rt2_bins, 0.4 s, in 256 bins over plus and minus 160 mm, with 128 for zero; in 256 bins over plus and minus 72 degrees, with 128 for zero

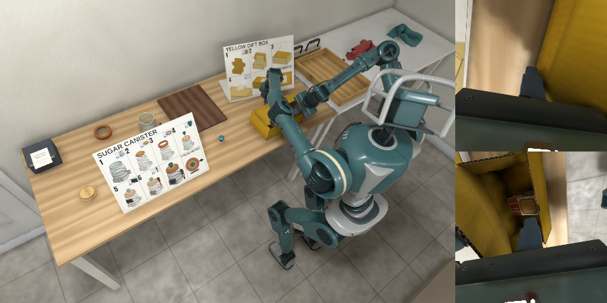R 418 -5 173, 41 1 -91, -91 -1 -41, 0. L 600 8 62, 0 0 -100, -100 -2 0, 0. Base. Camera -166 822 1159, 45 -35 -82, -53 -85 7

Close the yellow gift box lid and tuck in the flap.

0 127 128 105 128 127 129 254 128 128 126 128 128 128 255 128 128 128
